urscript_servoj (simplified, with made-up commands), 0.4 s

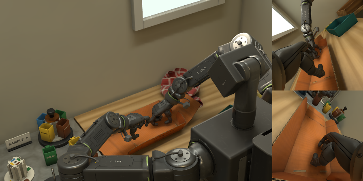R joints 110 23 -140 91 -31 17 132, 543 -55 5, 0 0 -100, 38 93 0, 16, tips 14 18 90, 14 57 91, 5 37 62, -8 34 55, -18 33 49. L joints 86 56 -97 110 125 -31 -51, 477 80 83, 8 -36 -93, -18 91 -37, 25, tips 14 -15 90, 13 -68 92, 5 -36 63, -9 -34 55, -18 -32 50. Torso joints 622. Base. Camera -640 781 1186, 70 -43 -57, -55 -83 -5
right: servoj([1.9280, 0.4026, -2.4492, 1.5965, -0.5379, 0.2993, 2.3068])
right: rq_move(205)
right: set_thumb([0.014, 0.018, 0.090])
right: set_index([0.014, 0.057, 0.091])
right: set_middle([0.005, 0.037, 0.062])
right: set_ring([-0.008, 0.034, 0.055])
right: set_little([-0.018, 0.033, 0.049])
left: servoj([1.4990, 0.9850, -1.7011, 1.9254, 2.1886, -0.5405, -0.8831])
left: rq_move(177)
left: set_thumb([0.014, -0.015, 0.090])
left: set_index([0.013, -0.068, 0.092])
left: set_middle([0.005, -0.036, 0.063])
left: set_ring([-0.009, -0.034, 0.055])
left: set_little([-0.018, -0.032, 0.050])
set_torso([0.622])
set_base([0.000, 0.000, 0.0000])

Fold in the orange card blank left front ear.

right: servoj([1.8590, 0.3917, -2.4399, 1.5520, -0.5420, 0.2802, 2.2770])
right: rq_move(198)
right: set_index([0.014, 0.062, 0.092])
right: set_middle([0.005, 0.036, 0.063])
right: set_little([-0.017, 0.033, 0.051])
left: servoj([1.3108, 1.2146, -1.6125, 2.1405, 2.2668, -0.3545, -1.0223])
left: rq_move(179)
left: set_thumb([0.013, -0.013, 0.090])
left: set_index([0.013, -0.065, 0.091])
left: set_middle([0.005, -0.036, 0.062])
left: set_ring([-0.009, -0.034, 0.056])
left: set_little([-0.018, -0.033, 0.050])
set_base([0.000, 0.000, 0.0001])
